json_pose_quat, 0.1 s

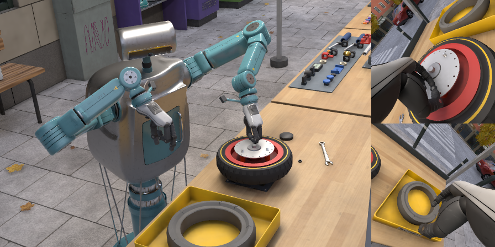R 448 -259 271, 0 0 -100, 100 -1 0, 32, tips 16 15 124, 15 79 126, 6 44 74. L 487 137 115, 0 1 -100, -88 47 1, 2, tips 18 -34 106, 19 -58 108, 7 -43 67. Base. Camera 1505 -1185 1020, -64 63 -44, 72 69 -8
{"right": {"position": [0.448, -0.259, 0.271], "rotation": [0.000, -0.710, -0.704, -0.001], "gripper": 0.032, "thumb": [0.016, 0.015, 0.124], "index": [0.015, 0.079, 0.126], "middle": [0.006, 0.044, 0.074]}, "left": {"position": [0.487, 0.137, 0.115], "rotation": [0.001, -0.512, 0.859, 0.004], "gripper": 0.002, "thumb": [0.018, -0.034, 0.106], "index": [0.019, -0.058, 0.108], "middle": [0.007, -0.043, 0.067]}, "base": [0.000, 0.000, 0.000]}

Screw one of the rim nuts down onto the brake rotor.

{"right": {"gripper": 0.031}, "left": {"position": [0.488, 0.136, 0.115], "rotation": [-0.002, -0.372, 0.928, 0.001], "gripper": 0.000, "thumb": [0.018, -0.037, 0.105], "index": [0.019, -0.054, 0.106], "middle": [0.007, -0.043, 0.066]}}
